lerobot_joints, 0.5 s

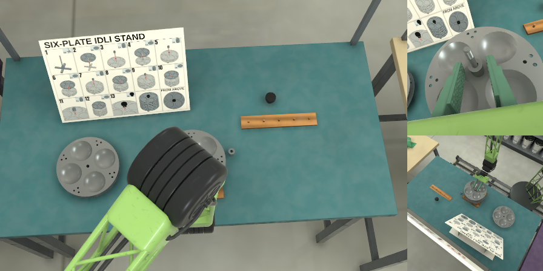R joints -5 57 124 136 57 -1, 830 210 144, 53 64 -56, 77 -64 0, 34. Torso joints 873. Base. Camera 538 -129 1497, 25 25 -93, 73 -69 1
{"j1.pos": -5.0, "j2.pos": 57.1, "j3.pos": 123.9, "j4.pos": 135.5, "j5.pos": 56.8, "j6.pos": -0.9, "grip.pos": 33, "t1.pos": 873.3, "forward.pos": 0.0, "left.pos": 0.0, "turn_left.pos": 0.0}

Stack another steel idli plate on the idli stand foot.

{"j1.pos": -2.9, "j2.pos": 54.9, "j3.pos": 127.2, "j4.pos": 134.0, "j5.pos": 57.6, "j6.pos": -1.9, "grip.pos": 33, "t1.pos": 873.3, "forward.pos": 0.1, "left.pos": 0.0, "turn_left.pos": 0.0}
